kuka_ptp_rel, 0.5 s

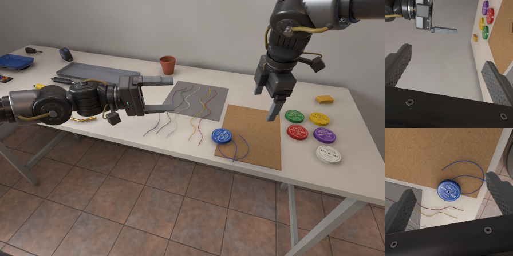R joints 124 -4 -129 70 -57 37 54, 629 -39 176, 15 3 -99, -91 -39 -15, 95. L joints 83 68 -99 114 7 22 156, 547 212 207, 38 -92 -3, 21 12 -97, 95. Torso joints 667. Camera 129 24 515, 70 21 -69, 28 -96 0

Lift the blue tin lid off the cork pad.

R: PTP_REL {A1 -1.96, A2 0.61, A3 0.81, A4 4.48, A5 6.33, A6 -7.68, A7 -21.38}
L: PTP_REL {A1 -12.49, A2 -2.16, A3 -0.71, A4 6.37, A5 20.73, A6 -17.82, A7 8.77}
